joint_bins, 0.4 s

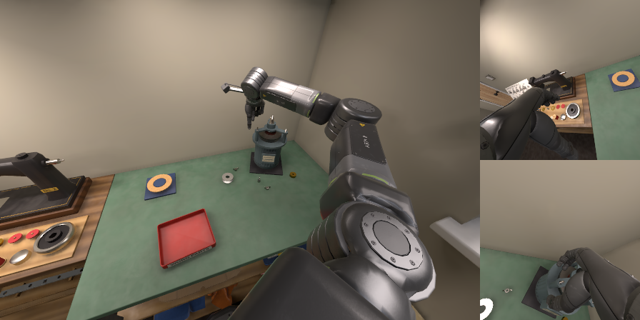R joints 99 71 -91 81 -121 80 -117, 512 -566 290, 0 0 -100, 61 -79 0, 60, tips 15 10 124, 24 84 125, 6 85 125, -10 40 66, -21 39 59. L joints 111 37 -85 95 -103 86 -122, 531 146 418, 0 0 -100, -100 0 0, 96, tips 15 12 123, 21 -106 124, 4 -106 125, -13 -107 122, -28 -104 102. Torso joints 349. Base. Head -44 40. Camera 58 -60 650, 54 -53 -65, -69 -72 1

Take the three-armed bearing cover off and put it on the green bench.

126 139 133 95 130 115 101 158 128 128 128 128 128 128 128 128 128 128 128 128 128 128 128 128 128 128 128 128 128 128 255 128 128 128 128 128 128 128 128 128 128 128 128 128 128 128 128 128 128 128 128 128
